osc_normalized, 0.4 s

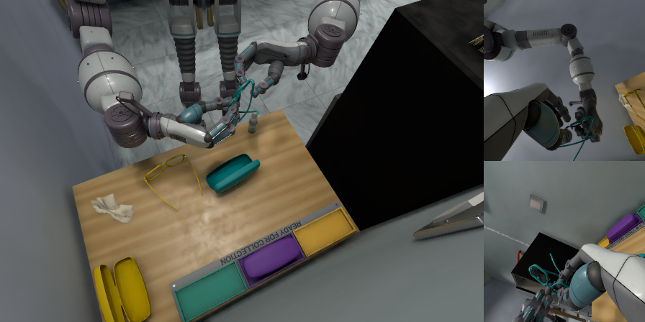R 527 43 237, -52 84 11, 83 53 -13, 0, tips 21 46 152, 33 66 154, 9 65 154. L 491 91 266, 83 -55 -6, 52 81 -26, 14, tips 21 -41 153, 33 -76 154, 9 -75 154. Base. Camera 908 -6 743, -42 10 -90, 11 99 6

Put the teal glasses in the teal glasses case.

[0.000, 0.000, 0.000, 0.000, 0.000, 0.000, 1.00, 0.000, 0.000, 0.000, 0.000, 0.000, 0.000, 0.000, 0.000, 0.000, 0.077, -0.117, 0.042, -0.020, -0.002, -0.014, 0.77, 0.000, 0.000, 0.000, 0.000, 0.000, 0.000, 0.000, 0.000, 0.000, 0.000, 0.000, 0.000]
